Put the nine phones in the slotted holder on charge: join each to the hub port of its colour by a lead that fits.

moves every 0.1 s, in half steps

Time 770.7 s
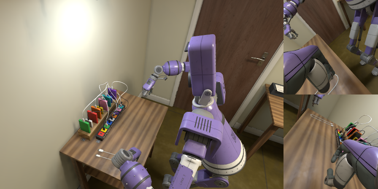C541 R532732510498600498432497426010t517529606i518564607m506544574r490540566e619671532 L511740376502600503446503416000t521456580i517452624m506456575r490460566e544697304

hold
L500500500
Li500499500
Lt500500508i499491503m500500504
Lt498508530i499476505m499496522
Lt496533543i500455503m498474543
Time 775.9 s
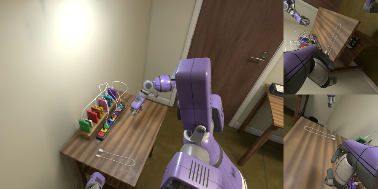C541 R511732460498600498432497426010t517529606i518564607m506544574r490540566e599671482 L459723333448585507461484409020t515471624i524436625m507435625r490460566e518696257

hold
hold
hold
hold
hold
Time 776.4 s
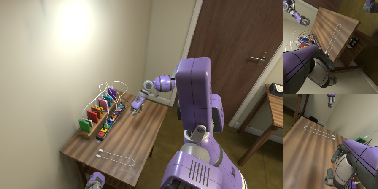C541 R512732460498600498432497426010t517529606i518564607m506544574r490540566e599671482 L459723333448585507462484409020t515471624i524436625m507435625r490460566e518696257

R483502484500496500500t500498500i500503500 L507502517500506506500
R464506467501492502500 L516504535498512515500
R441508446501486502500 L526508557497518526500
R428510435501482504500 L533510574495522535500
R414512422503478503500 L539510589495526541500
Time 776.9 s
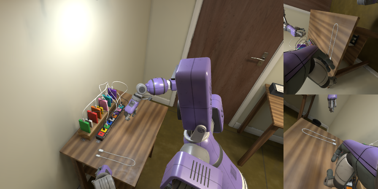C541 R499734449496600498441496419014t517527606i518567607m506544574r490540566e587676481 L464724346433573512454472416020t515471624i523436625m507435625r490460566e518700260

R408514416503478503500e389528475 L544512596493530543500
R407514414503478503500e389522467 L541510592495530541500
R408514416502478506500e391520458 L535510581496528537500
R407514414502478506500e390520448 L530508564498522530500
R407514414502478506500e391518437 L522506548498516523500
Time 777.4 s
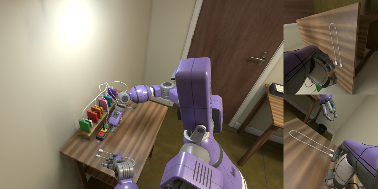C541 R475737427494600499458496409014t518527606i518567607m506544574r490540566e558682471 L472726367418550527448453428020t515471624i523436625m507435625r490460566e516712272

R408516416502478506500e394516426 L511502526499508513500
R410524417502478506500e399516414
R419540425503482503500e411518406
R430552435503486503500e425520403
R447554451e443518414
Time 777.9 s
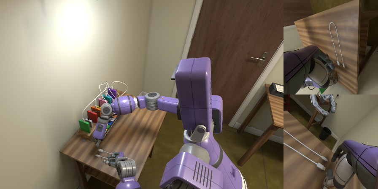C541 R454747408492600499474497404014t517527606i518567607m506544574r490540566e534687449 L473726369416547528449451430020t515471624i523436625m507435625r490460566e516714274

R464542469501496502500e463512436
R481524485501498502500
R494510493501498502500
hold
R501500502
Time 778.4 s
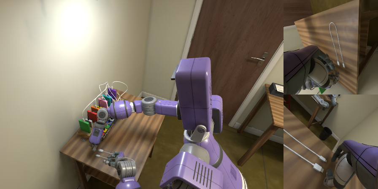C541 R451751404491600499475497403014t517527606i518567607m506544574r490540566e529689440 L473726369416547528448451430020t515471624i523436625m507435625r490460566e516714274

R501502502
R504514501
R510530499
R514540498
R514542498
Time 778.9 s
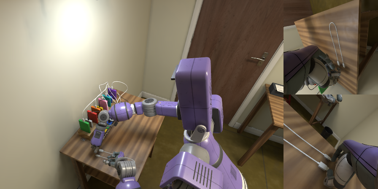C541 R453757404491600499475497403014t517527606i518567607m506544574r490540566e530691439 L473726369417547528448451430020t515471624i523436625m507435625r490460566e516714274

R509532502
R506524507
R504512513
R505508517
R504506513
